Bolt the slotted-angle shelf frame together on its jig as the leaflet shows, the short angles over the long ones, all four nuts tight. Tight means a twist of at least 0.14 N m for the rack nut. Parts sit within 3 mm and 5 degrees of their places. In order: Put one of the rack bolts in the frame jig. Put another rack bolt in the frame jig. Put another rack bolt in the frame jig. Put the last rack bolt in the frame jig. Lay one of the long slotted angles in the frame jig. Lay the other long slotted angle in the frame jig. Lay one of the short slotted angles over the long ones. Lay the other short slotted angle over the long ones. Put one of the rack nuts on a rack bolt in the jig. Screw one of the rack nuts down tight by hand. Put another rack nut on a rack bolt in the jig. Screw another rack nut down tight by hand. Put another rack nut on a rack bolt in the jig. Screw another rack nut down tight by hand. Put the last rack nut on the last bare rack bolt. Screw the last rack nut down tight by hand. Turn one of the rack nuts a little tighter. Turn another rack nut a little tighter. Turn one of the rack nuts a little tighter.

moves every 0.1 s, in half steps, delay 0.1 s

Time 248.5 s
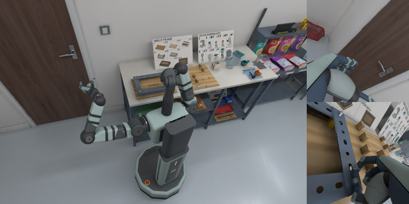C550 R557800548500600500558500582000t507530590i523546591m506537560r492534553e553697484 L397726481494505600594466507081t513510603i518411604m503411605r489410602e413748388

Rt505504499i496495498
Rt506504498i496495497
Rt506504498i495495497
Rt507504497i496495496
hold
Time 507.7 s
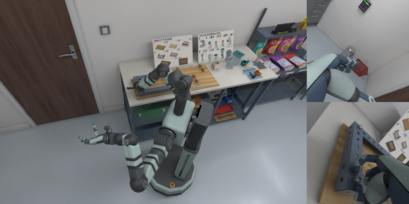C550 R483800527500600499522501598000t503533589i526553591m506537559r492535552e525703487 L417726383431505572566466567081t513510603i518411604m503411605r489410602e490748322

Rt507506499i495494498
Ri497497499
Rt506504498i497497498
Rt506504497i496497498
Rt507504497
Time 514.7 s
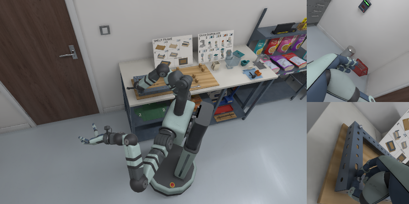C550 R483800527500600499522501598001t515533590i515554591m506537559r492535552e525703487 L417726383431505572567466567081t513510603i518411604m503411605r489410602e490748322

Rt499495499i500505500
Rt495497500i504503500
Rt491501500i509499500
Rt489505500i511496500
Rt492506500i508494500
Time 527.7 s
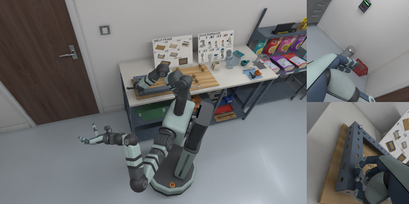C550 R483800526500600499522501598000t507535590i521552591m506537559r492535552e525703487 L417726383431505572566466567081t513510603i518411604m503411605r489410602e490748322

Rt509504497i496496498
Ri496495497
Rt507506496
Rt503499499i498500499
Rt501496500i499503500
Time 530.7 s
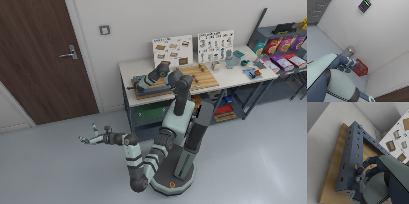C550 R483800527500600499522501598007t511528589i518559591m506537559r492535552e525703487 L417726383431505572567466566081t513510603i518411604m503411605r489410602e490748322

Rt499500500i501500500
Rt500499501i500498501m500500501r500499501
Rt501496501i499497501m500499503r500499503
Ri498497501r500499504
Rt502495501i499499501
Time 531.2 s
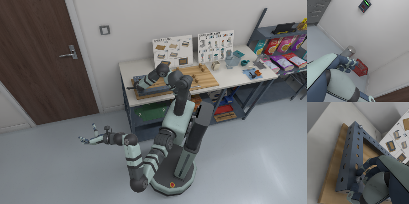C550 R483800527500600499522501598009t513526590i516557591m506537561r492534554e525703487 L417726383431505572566466567081t513510603i518411604m503411605r489410602e490748322

R503500500503500500500i499500500
R504500502503492500500i498501500
R504502505501470502500t500499500
R504502507498442501500
R505502506498414501500
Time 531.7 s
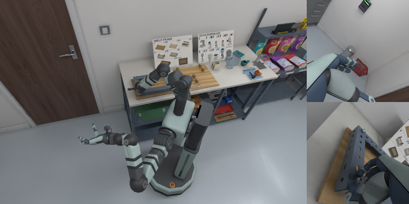C550 R483800527500600500499500600012t514522590i514557591m506536562r492534556e528701488 L417726383431505572566466566081t513510603i518411604m503411605r489410602e490748322

R504502505500396500500
R501502502500392500500
R498502501499396498500i499501501
R498502501497400500500
R500502500498402501500e571516602
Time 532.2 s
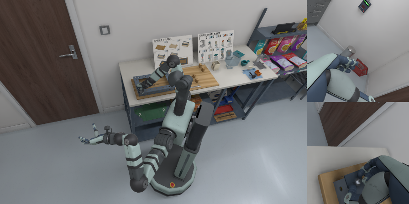C550 R483800528500600501424500565012t514522590i514557591m506536562r492534556e542696502 L417726383431505572567466566081t513510603i518411604m503411605r489410602e490748322

R503502500500398500500e548518572
R502502499499392498500e530528563
R500502500499402498500
R501502502498424501500i499501501
R504502502500454500500
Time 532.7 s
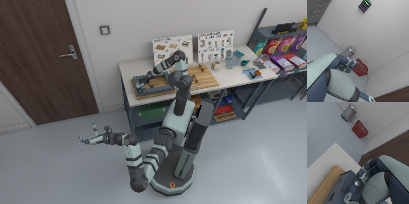C550 R482800527499600501402500480012t514522590i514557591m506536562r492534556e555702523 L417726383431505572566466567081t513510603i518411604m503411605r489410602e490748322

R506502500499482498500
Ri499501501
hold
Ri499500501
R503504503500508497500
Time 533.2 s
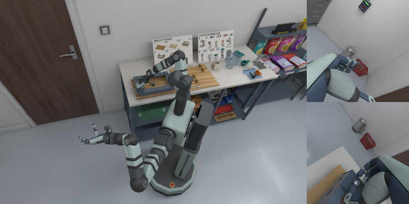C550 R483800527499600500406499467013t514522590i514558592m506536562r492534556e556704526 L417726383431505572567466567081t513510603i518411604m503411605r489410602e490748322

R503506503499520496500
R504506505500538494500
R504506505502552496500
R504504505500550497500
R504504505499540498500
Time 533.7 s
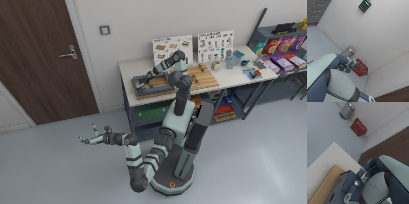C550 R483800527500600500400500495012t514522590i514556591m506536562r492534556e555701522 L417726383431505572566466567081t513510603i518411604m503411605r489410602e490748322

R504504505502524499500i499503502
R505504503502510499500
hold
hold
Rt500501500i499501501
Rt500504500i500496501
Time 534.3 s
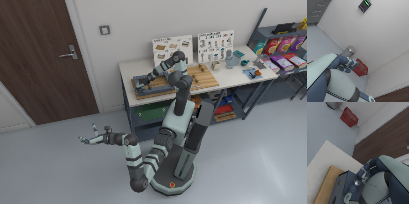C550 R483800528500600500400500509012t514522590i514556591m506536562r492534556e553700518 L417726383431505572566466567081t513510603i518411604m503411605r489410602e490748322

Rt500505500
Ri500495500
Rt500499500i501495501
Ri501495501
Ri501496501
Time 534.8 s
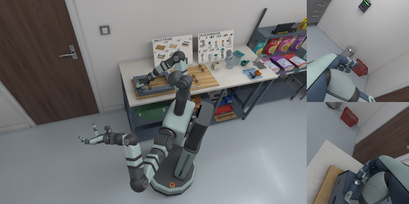C550 R483800528500600500400500509007t515524591i515550591m506536562r492534556e553700518 L417726383431505572567466567081t513510603i518411604m503411605r489410602e490748322

Ri500495500
Ri500495500
Ri500498500
Rt500503499i500499499r500500499
Rt500506498i500497498m500500498r500500497
Ri501497498m500500497
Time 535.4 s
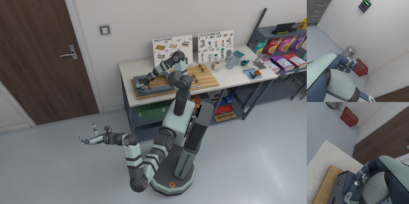C550 R483800528500600500400500509005t515524590i516546591m506536562r492534555e553700518 L417726383431505572566466567081t513510603i518411604m503411605r489410602e490748322

Rt500505498i501495498
Rm500500497r500500498
Rm500500497r500500498
Rr500500498
hold
Rm500500497r500500498
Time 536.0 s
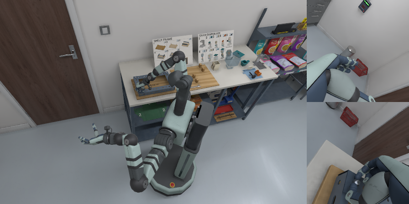C550 R483800528500600500400500509004t515525591i516547591m506536557r492534551e553699518 L417726383431505572567466567081t513510603i518411604m503411605r489410602e490748322

hold
hold
Ri501497498m500500502r500500501
Rt500499500i500503500m500500503r500500502
Rt500497500i501505500m500500504r500500503
Rt497497500i502504500r500500503
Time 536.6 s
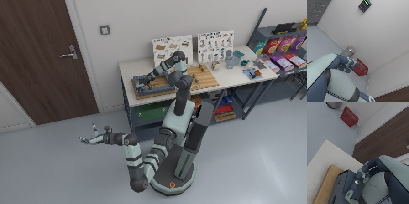C550 R483800528500600500400500509004t515525590i516548591m506536557r492534551e553700518 L417726383431505572567466567081t513510603i518411604m503411605r489410602e490748322

Rt494499500i505502500m500500502
Rt492501501i507499501m500500502r500500502
Rt493502501
Rt497503500i503496500m500500502r500500502
Rt501505499i499494499
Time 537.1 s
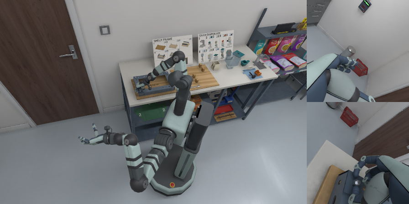C550 R483800528500600500400500509005t507525590i523548591m506536560r492534554e553699518 L417726383431505572567466567081t513510603i518411604m503411605r489410602e490748322

Rt504508499i496492498
Rt505507499i496493498
hold
Rt504505499i497496498
Rt504505498m500500501
Rt505505498i497496497
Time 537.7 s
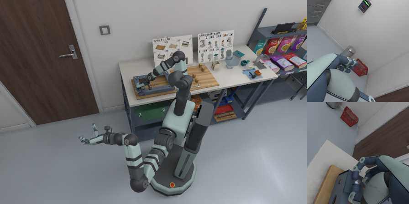C550 R483800528500600500400500509001t510527590i521544591m506536561r492534555e553699518 L417726383431505572567466566081t513510603i518411604m503411605r489410602e490748322

Rt505505498i497496497r500500501
R501504504i497497497
Rt504505498i497496498
hold
Rt502499500i498502500
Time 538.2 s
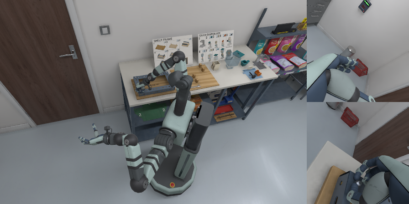C550 R483800527500600500400500509002t514526590i517545591m506536562r492534556e553700518 L417726383431505572566466566081t513510603i518411604m503411605r489410602e490748322

Rt501498500i499505500
Rt501497500i499507500
Rt499497500i501505500
Rt495499501i504503501
Rt492500501i507500501
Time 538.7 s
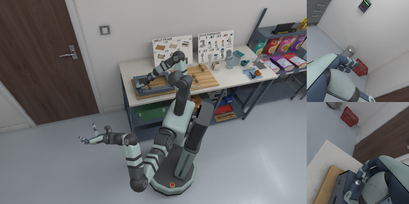C550 R483800528500600500400500509007t515523590i517550590m506536562r492534556e553700518 L417726383431505572567466567081t513510603i518411604m503411605r489410602e490748322

Rt491501501i507499501
Rt494502500i504497500
Rt499504500i500495500
Rt502507499i496493498
Rt504508499i495492498
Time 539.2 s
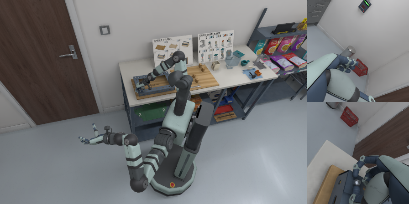C550 R483800528500600500400500510002t508526590i522545591m506536562r492534556e553700518 L417726383431505572567466566081t513510603i518411604m503411605r489410602e490748322

Rt505506499
hold
Ri498496498
hold
hold
Rt504506498
Ri498496497
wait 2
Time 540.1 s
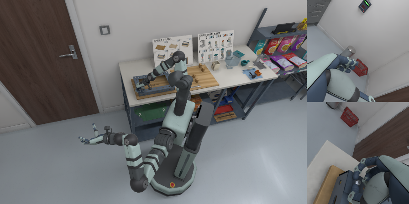C550 R483800527500600500400500509002t512526591i520544591m506536562r492534556e553700518 L417726383431505572567466567081t513510603i518411604m503411605r489410602e490748322

Rt499499500i500503500
Rt498498500i501506500
Rt498497500i502506500
Rt497498500i503503500
Rt496500501i503501501
Rt495501501i503499501
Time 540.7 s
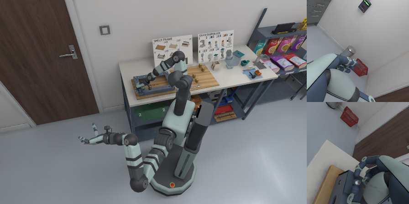C550 R483800528500600500400500509007t510524590i522549590m506536562r492534556e553700518 L417726383431505572566466567081t513510603i518411604m503411605r489410602e490748322

Ri502499501
Rt499502500i500497500
Rt502505499i497494498
Rt504508499i495492498
Rt505506499
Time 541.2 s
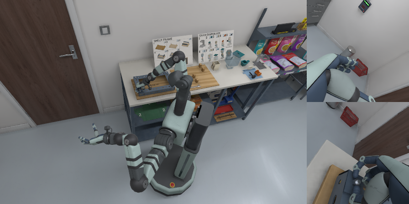C550 R483800528500600500400500510002t508526590i522545590m506536562r492534556e553700518 L417726383431505572567466566081t513510603i518411604m503411605r489410602e490748322

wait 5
Rt503506499
hold
hold
Rt502506498
Rt500502499i500500499
Rt497499500i502504500
Rt498498500i503505500
Rt499497500i501505500
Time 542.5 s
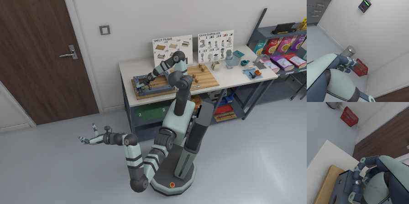C550 R483800528500600500400500509002t509526590i521546591m506536562r492534556e553700518 L417726383431505572567466567081t513510603i518411604m503411605r489410602e490748322

Rt503497500i498505500
Rt505498501i495504501
Rt506499501i495503501
Rt500501500i501500500
Rt501501500i499503501r500500499
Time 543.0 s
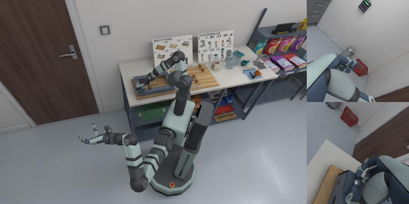C550 R483800528500600500400500509008t513523590i517551591m506536562r492534556e553700518 L417726383431505572567466567081t513510603i518411604m503411605r489410602e490748322

Rt501500500i497504501
Rt502499501i495506502
R503504503499502498500t502497501i496507501
R503504503i497507501
Ri497507501
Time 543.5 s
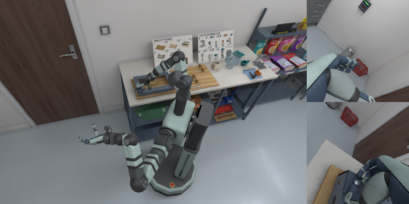C550 R483800528500600500400500510010t514523590i515555591m506536562r492534555e553700518 L417726383431505572567466567081t513510603i518411604m503411605r489410602e490748322

Rt501498501
hold
R503504500499502498500t500499500
Rt500503499i500498500r500500499
Rt500507498i501494499m500500498r500500497
R504504502t501510497i502490497m500500497
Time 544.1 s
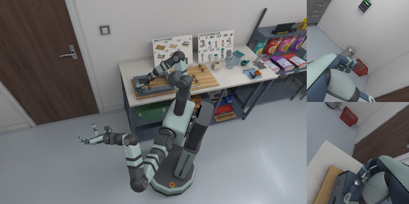C550 R483800528500600500401500510014t515522590i514559591m506536562r492534555e553700518 L417726383431505572566466567081t513510603i518411604m503411605r489410602e490748322

Rt500509497i501491497
Rt501508497i501494498m500500497r500500498
R500500503t499497501i499505503m499500503r500500503
R500498503t499495502i499506504m499501503
R501498504t499494502i499507503m500500502
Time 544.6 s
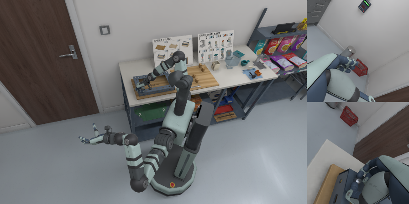C550 R483801528500600500401501511004t515527589i515551589m506536559r492534552e553700519 L417726383431505572567466566081t513510603i518411604m503411605r489410602e490748322

Ri499504503m500500502
Rt500499501i499503502
R503500500500500500500i499503502
R504500502500502500500t500501500
R503500503500504500500
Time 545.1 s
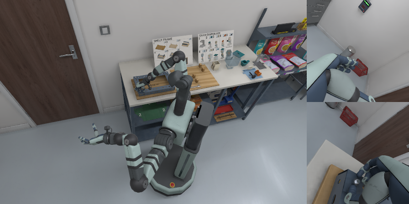C550 R483800528500600500401500510011t514522591i515556592m505536562r492534556e554699518 L417726383431505572567466567081t513510603i518411604m503411605r489410602e490748322

R503500503
hold
Ri499501501
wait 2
R504502502i499500500
R504504502501500502500
R503506500i500499500
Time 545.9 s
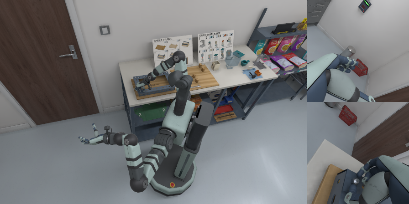C550 R483800528500600500401500512011t514523591i514557592m505536563r492534556e554699518 L417726383431505572566466567081t513510603i518411604m503411605r489410602e490748322

R503506500
R503508500
Rt500501500
R506508500
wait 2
Rt500502500i500498501
R506510498497498497500t500504500i500496501
R506512498
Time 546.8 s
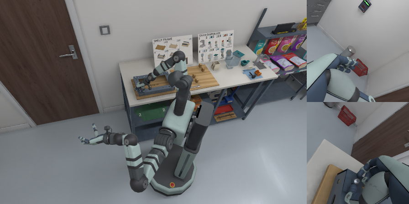C550 R483800529499600501401499512010t514524590i514555591m505536563r492534556e554699518 L417726383431505572566466567081t513510603i518411604m503411605r489410602e490748322

R506512498499498496500t500502500i500496501
Rt500498500i500496501
R506512500499496498500
Ri500496501
hold
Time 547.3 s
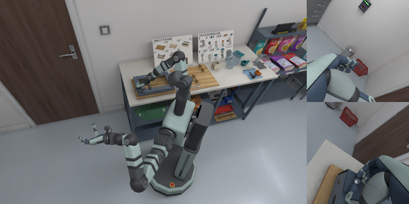C550 R483800528499600500400499510006t514524590i515550590m505536563r492534556e554700519 L417726383431505572566466567081t513510603i518411604m503411605r489410602e490748322

Ri500497502
R507512499t501499501i500497502
R507514499500502497500i500497501
R510514499500508497500t501504499i500498499m500500499
R510514499499516496500t502511496i502493496m500500498r500500498
R508512501499526496500t503516493i503488492m500500497
